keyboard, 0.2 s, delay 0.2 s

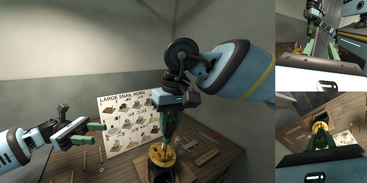R 98 208 248, 0 100 0, -97 0 -24, 32. L -124 222 236, 93 -20 -30, -30 0 -95, 46. Base. Camera 469, 0 34 94, 100 0 0

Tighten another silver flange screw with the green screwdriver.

R> x32
